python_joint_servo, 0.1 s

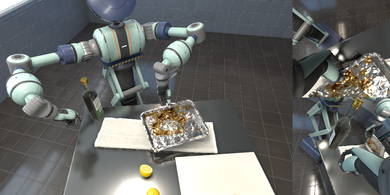R joints -38 109 38 90 130 -87 -87, 446 -456 138, 2 -21 -98, -14 97 -21, 0, tips 33 78 94, 29 110 121, 6 40 64, -10 38 59. L joints 107 24 -105 102 91 -74 -116, 564 45 96, 75 -18 -64, 61 -18 77, 3, tips 14 -35 125, 21 -53 125, 4 -54 124, -13 -52 122. Torso joints 380. Camera 1081 -341 842, -62 30 -72, 48 87 -5
right.servo_j([-0.660, 1.903, 0.661, 1.570, 2.264, -1.518, -1.527])
right.gripper.move(0.000)
right.move_thumb(0.033, 0.078, 0.094)
right.move_index(0.029, 0.110, 0.121)
right.move_middle(0.006, 0.040, 0.064)
right.move_ring(-0.010, 0.038, 0.059)
left.servo_j([1.873, 0.414, -1.831, 1.788, 1.580, -1.292, -2.032])
left.gripper.move(0.003)
left.move_thumb(0.014, -0.035, 0.125)
left.move_index(0.021, -0.053, 0.125)
left.move_middle(0.004, -0.054, 0.124)
left.move_ring(-0.013, -0.052, 0.122)
torso.move(0.380)

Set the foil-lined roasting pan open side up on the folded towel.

right.servo_j([-0.658, 1.902, 0.661, 1.571, 2.264, -1.520, -1.526])
right.move_thumb(0.033, 0.079, 0.095)
left.servo_j([1.859, 0.398, -1.824, 1.790, 1.577, -1.254, -2.157])
left.gripper.move(0.000)
left.move_thumb(0.015, -0.054, 0.118)
left.move_index(0.021, -0.044, 0.121)
left.move_middle(0.004, -0.049, 0.122)
left.move_ring(-0.013, -0.051, 0.121)
